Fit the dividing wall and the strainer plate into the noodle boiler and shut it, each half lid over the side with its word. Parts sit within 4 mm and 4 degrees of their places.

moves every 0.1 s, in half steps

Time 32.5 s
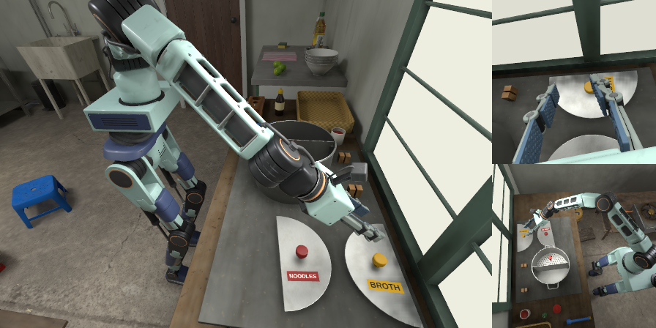C538 R568610331575565507508501400055e454516369

R514568475500498496500
R509546482498500496500
R504522489
hold
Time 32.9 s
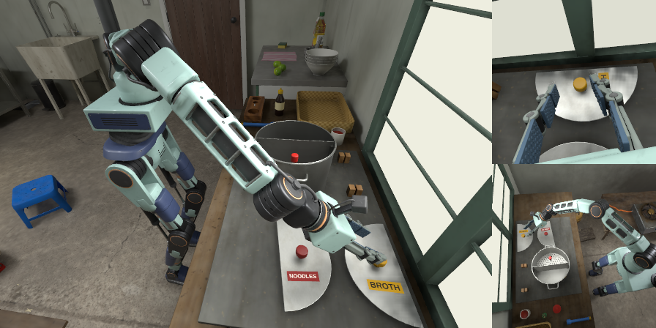C538 R570621327577564508510500400055e458528368

hold
hold
R513518500500500500497
R526536498
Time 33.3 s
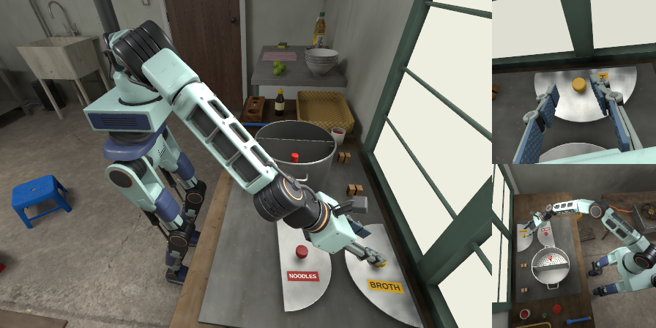C538 R571622326577564507509500400055e459530368

R536552500500500500492
R538552496500500500492
R534548496
R528538497
